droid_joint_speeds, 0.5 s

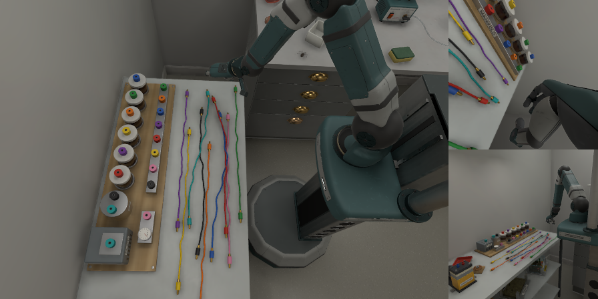R joints 43 41 120 -27 -41, 447 -379 133, -9 -46 -88, 98 -20 0, 16, tips 17 25 106, 17 68 108, 6 43 74. Torso joints 784. Base. Camera 477 358 994, -5 -44 -90, -100 -1 6

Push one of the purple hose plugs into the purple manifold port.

[0.03, 0.07, -0.08, 0.01, -0.02, 0.83, 0.000, 0.000, 0.000, 0.000, 0.000, 0.000, 0.000, 0.000, 0.000, 0.000, 0.000, 0.000, 0.000]
